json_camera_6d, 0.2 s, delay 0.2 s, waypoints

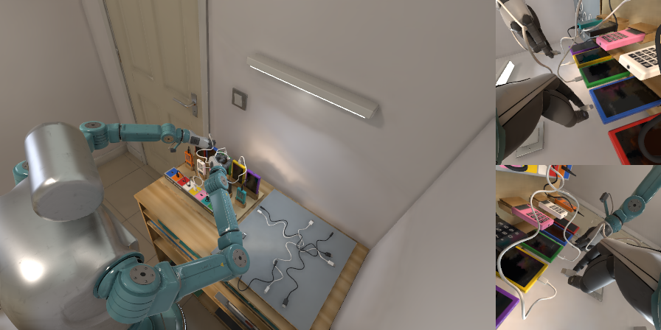R -88 -28 1144, 58 -31 75, -78 -49 39, 3, tips 15 34 124, 16 59 125, 6 45 63. L -174 -113 1267, 46 -14 88, -85 -37 38, 0, tips 15 -35 124, 17 -56 125, 6 -45 63. Base. Camera 1843, 9 -70 -71
{"right": {"position": [-0.088, -0.028, 1.144], "rotation": [-0.252, 0.811, 0.528, -0.777, -0.495, 0.390], "gripper": 0.003, "thumb": [0.015, 0.034, 0.124], "index": [0.016, 0.059, 0.125], "middle": [0.006, 0.045, 0.063]}, "left": {"position": [-0.174, -0.113, 1.267], "rotation": [-0.269, 0.920, 0.286, -0.848, -0.367, 0.383], "gripper": 0.000, "thumb": [0.015, -0.035, 0.124], "index": [0.017, -0.056, 0.125], "middle": [0.006, -0.045, 0.063]}, "base": [0.000, 0.000, 0.000]}

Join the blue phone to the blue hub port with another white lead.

{"right": {"position": [-0.088, -0.028, 1.144], "rotation": [-0.262, 0.813, 0.521, -0.776, -0.498, 0.387], "gripper": 0.000, "thumb": [0.019, 0.058, 0.114], "index": [0.020, 0.036, 0.115], "middle": [0.006, 0.045, 0.064]}, "left": {"position": [-0.174, -0.110, 1.270], "rotation": [-0.273, 0.918, 0.287, -0.843, -0.372, 0.388], "gripper": 0.000, "thumb": [0.018, -0.060, 0.114], "index": [0.022, -0.030, 0.113], "middle": [0.006, -0.045, 0.063]}, "base": [0.000, 0.000, 0.000]}
